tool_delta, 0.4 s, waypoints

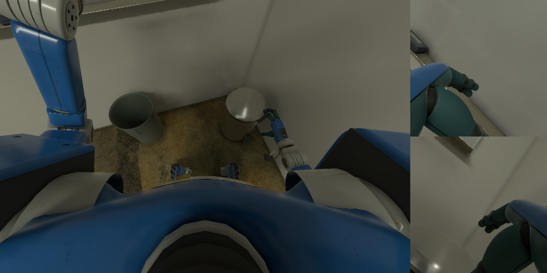R 292 599 316, -20 72 66, -1 -67 74, 96, tips 15 -12 123, 21 106 124, 4 106 125. L -244 143 471, 45 20 87, 89 -10 -44, 96, tips 15 12 123, 21 -106 124, 4 -106 125. Base. Head -1 68. Camera 1056, 0 93 38, 100 0 0

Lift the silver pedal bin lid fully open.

R481465486498487490500 L500500500 B500500500
